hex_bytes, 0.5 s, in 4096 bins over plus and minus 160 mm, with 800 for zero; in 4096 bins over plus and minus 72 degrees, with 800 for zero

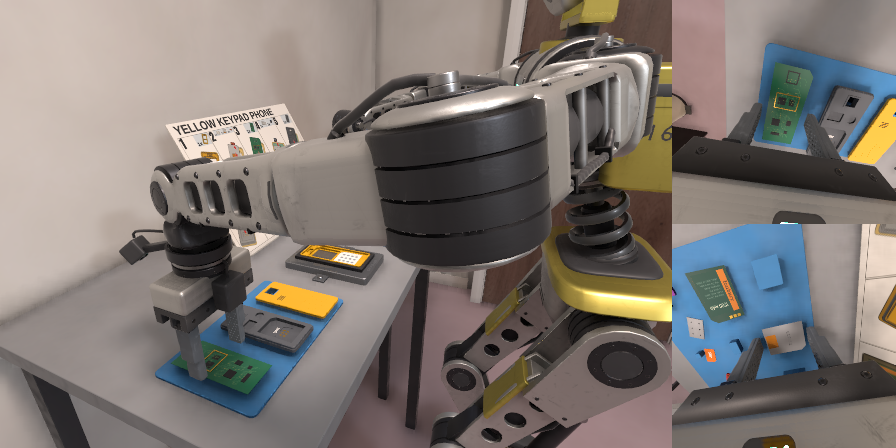R 26 339 902, 0 100 -1, -90 0 43, 62. L -155 327 375, 0 100 0, 43 0 90, 60. Base. Camera 362, -1 39 92, 100 2 0

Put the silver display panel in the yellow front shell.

81D800779800800800A0E800800800800800800745800800800
